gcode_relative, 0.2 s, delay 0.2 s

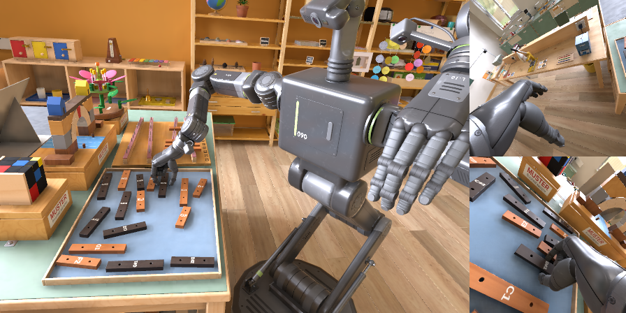R 372 -382 22, 0 -1 -100, 84 -55 0, 17, tips 15 24 124, 15 69 125, 7 43 74, -10 40 66, -22 39 60. L 415 341 403, 0 0 -100, -100 0 0, 96, tips 15 12 123, 21 -106 124, 4 -106 125, -13 -107 122, -28 -104 102. Base. Camera 805 450 586, -60 -67 -44, -76 65 7

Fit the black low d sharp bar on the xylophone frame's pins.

T1 G91 G1 X0.0 Y0.0 Z0.0 A0.0 B0.0 C0.0 S5.1
T1 M100 (thumb) 0.1 1.4 0.0
T1 M100 (index) 0.0 -1.7 0.1
